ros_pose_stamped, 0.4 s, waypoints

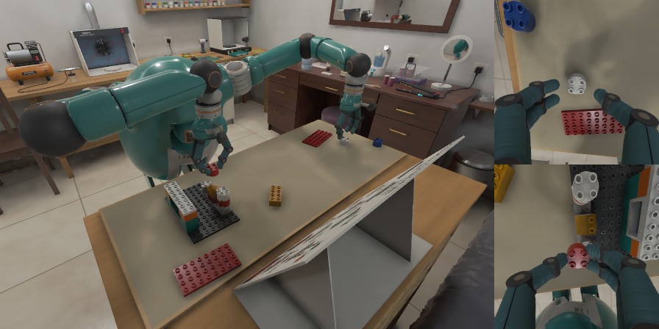R 380 -63 951, 1 -4 -100, -10 -99 4, 22, tips 0 -20 145, 12 20 146, -12 19 146. L 444 460 909, 1 3 -100, 5 -100 -3, 47, tips 0 33 145, 12 -31 146, -12 -31 146. Base. Camera 886 -332 1334, -66 50 -56, 62 79 -2
right_pose: {position: {x: 0.3800, y: -0.0631, z: 0.9513}, orientation: {x: 0.998, y: -0.052, z: 0.006, w: 0.019}}
right_gripper: {position: 0.0218}
right_thumb: {thumb_x: 0.0000, thumb_y: -0.0196, thumb_z: 0.1448}
right_index: {index_x: 0.0115, index_y: 0.0196, index_z: 0.1463}
right_middle: {middle_x: -0.0115, middle_y: 0.0190, middle_z: 0.1461}
left_pose: {position: {x: 0.4442, y: 0.4598, z: 0.9087}, orientation: {x: -1.000, y: -0.023, z: -0.003, w: 0.015}}
left_gripper: {position: 0.0466}
left_thumb: {thumb_x: 0.0000, thumb_y: 0.0326, thumb_z: 0.1450}
left_index: {index_x: 0.0115, index_y: -0.0310, index_z: 0.1460}
left_middle: {middle_x: -0.0115, middle_y: -0.0313, middle_z: 0.1464}
base: {forward: 0.0000, left: 0.0000, turn_left: 0.000}

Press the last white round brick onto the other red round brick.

right_pose: {position: {x: 0.3674, y: -0.0804, z: 0.9280}, orientation: {x: 0.999, y: -0.025, z: 0.002, w: 0.021}}
right_gripper: {position: 0.0072}
right_thumb: {thumb_x: 0.0000, thumb_y: 0.0077, thumb_z: 0.1313}
right_index: {index_x: 0.0115, index_y: -0.0027, index_z: 0.1375}
right_middle: {middle_x: -0.0115, middle_y: -0.0016, middle_z: 0.1375}
left_pose: {position: {x: 0.4449, y: 0.4603, z: 0.9088}, orientation: {x: -1.000, y: -0.023, z: -0.003, w: 0.015}}
left_gripper: {position: 0.0470}
left_thumb: {thumb_x: 0.0000, thumb_y: 0.0327, thumb_z: 0.1450}
left_index: {index_x: 0.0115, index_y: -0.0311, index_z: 0.1460}
left_middle: {middle_x: -0.0115, middle_y: -0.0321, middle_z: 0.1463}
base: {forward: -0.0001, left: 0.0002, turn_left: 0.000}
